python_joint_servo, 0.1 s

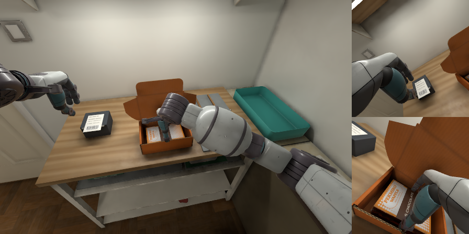R joints 74 33 -54 112 25 -88 56, 731 -60 54, 0 1 -100, 100 2 0, 70, tips 21 -5 154, 22 116 155, 9 55 81. L joints 81 60 -42 130 41 -84 55, 694 247 278, 25 0 -97, -97 0 -25, 28, tips 21 -34 153, 30 -82 155, 6 -82 155. Torso joints 417. Base. Head -11 42. Camera 225 -16 596, 73 -14 -67, -19 -98 0
right.servo_j([1.283, 0.568, -0.947, 1.950, 0.441, -1.532, 0.974])
right.gripper.move(0.070)
right.move_thumb(0.021, -0.005, 0.154)
right.move_index(0.022, 0.116, 0.155)
right.move_middle(0.009, 0.055, 0.081)
left.servo_j([1.415, 1.039, -0.727, 2.269, 0.719, -1.463, 0.956])
left.gripper.move(0.028)
left.move_thumb(0.021, -0.034, 0.153)
left.move_index(0.030, -0.082, 0.155)
left.move_middle(0.006, -0.082, 0.155)
torso.move(0.417)
base.move(0.000, 0.000, 0.000)
head.move(-0.192, 0.733)

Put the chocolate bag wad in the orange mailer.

right.servo_j([1.286, 0.568, -0.945, 1.952, 0.444, -1.537, 0.973])
right.gripper.move(0.061)
right.move_thumb(0.021, 0.004, 0.155)
right.move_index(0.022, 0.110, 0.156)
right.move_middle(0.009, 0.055, 0.088)
head.move(-0.194, 0.733)
